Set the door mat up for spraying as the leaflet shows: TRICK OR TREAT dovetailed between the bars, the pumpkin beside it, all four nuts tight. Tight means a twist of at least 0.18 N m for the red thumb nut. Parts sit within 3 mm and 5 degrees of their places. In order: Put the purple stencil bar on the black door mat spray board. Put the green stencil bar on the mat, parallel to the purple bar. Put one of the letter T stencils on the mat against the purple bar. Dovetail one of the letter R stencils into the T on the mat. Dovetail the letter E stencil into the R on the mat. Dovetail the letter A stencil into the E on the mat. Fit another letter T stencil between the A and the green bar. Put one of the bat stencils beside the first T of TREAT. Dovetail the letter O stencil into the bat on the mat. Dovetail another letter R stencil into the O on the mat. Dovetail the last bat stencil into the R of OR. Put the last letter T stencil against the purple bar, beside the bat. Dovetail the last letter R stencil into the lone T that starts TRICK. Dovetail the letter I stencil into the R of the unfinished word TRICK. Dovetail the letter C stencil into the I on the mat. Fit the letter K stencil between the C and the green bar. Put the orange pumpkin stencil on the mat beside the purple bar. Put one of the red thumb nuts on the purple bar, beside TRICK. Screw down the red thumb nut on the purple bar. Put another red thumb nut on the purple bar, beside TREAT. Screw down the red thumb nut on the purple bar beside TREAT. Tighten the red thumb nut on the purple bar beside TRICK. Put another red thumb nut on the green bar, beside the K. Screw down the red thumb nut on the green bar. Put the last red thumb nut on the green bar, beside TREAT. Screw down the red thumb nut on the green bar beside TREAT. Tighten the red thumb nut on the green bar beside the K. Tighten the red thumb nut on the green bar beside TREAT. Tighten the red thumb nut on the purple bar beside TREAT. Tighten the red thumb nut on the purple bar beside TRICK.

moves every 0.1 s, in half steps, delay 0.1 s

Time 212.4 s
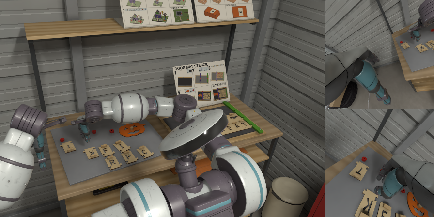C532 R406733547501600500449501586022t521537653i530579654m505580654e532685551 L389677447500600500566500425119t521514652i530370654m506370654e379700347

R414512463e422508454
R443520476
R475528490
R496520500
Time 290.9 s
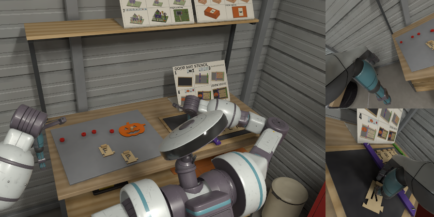C532 R557743594501600499554500584022t522536653i530579655m506579655e651706542 L389677447500600500566500425119t521514652i530370654m506370654e379700347

Rt500505500i500494500m500495500
Rt500504500i500494500m500495500
Rt500504500i500494500m500495500
Rt500504500i500499500m500495500
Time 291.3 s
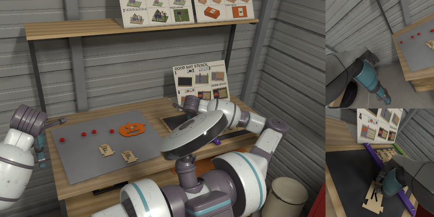C532 R557743594501600499554500584010t522541653i530572655m506573655e651706542 L389677447500600500566500425119t521514652i530370654m506370654e379700347

Rt500505498i499496498m500499499
Rt501514495i499490496m500496497
Rt502523491i499484493m500494496
R500498500t502525491i499483493m500492496
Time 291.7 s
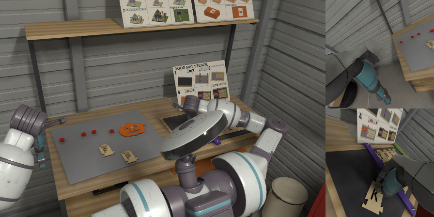C532 R557743594501600499554500584007t522543653i530570655m506571654e651706542 L389677447500600500566500425119t521514652i530370654m506370654e379700347

R504484502
R507472507
R522472524500492500500t503524491
R538482543500480500500
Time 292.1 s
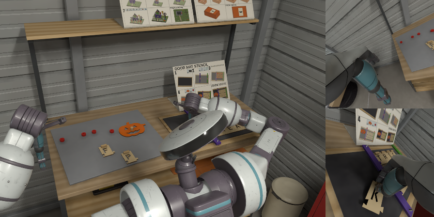C532 R558739595501600500553500585006t521544653i528570654m506571654e652705541 L389677447500600500566500425119t521514652i530370654m506370654e379700347

R557492563500472500500
R569498578500468500500
R574500583501466502500e557486451
R574500583501466502500e550484455
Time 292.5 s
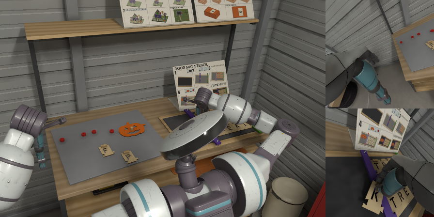C532 R571738609502600499534501594006t521544653i528570654m506571654e661704535 L389677447500600500566500425119t521514652i530370654m506370654e379700347

R574498583502466503500
R574500583504466502500
R577500584504466502500
R574502583501466502500
